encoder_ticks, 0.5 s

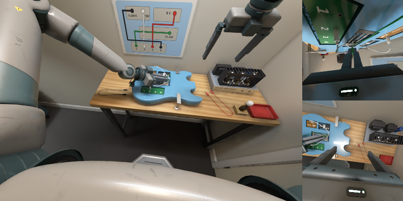R joints 122 47 -101 111 -76 89 -117, 575 -245 282, 21 0 -98, 0 -100 0, 128. L joints 112 25 -143 118 144 26 140, 622 -19 87, 44 -76 -48, 87 50 1, 8. Torso joints 670. Base. Camera 125 8 536, 58 7 -81, 12 -99 0
3436,2581,901,3314,1183,3057,715,128,3320,2333,423,3389,3685,2339,3641,8,670,0,0,2048

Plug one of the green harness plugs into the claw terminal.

3438,2582,902,3316,1184,3058,717,128,3359,2321,410,3400,3720,2320,3643,0,670,0,0,2048
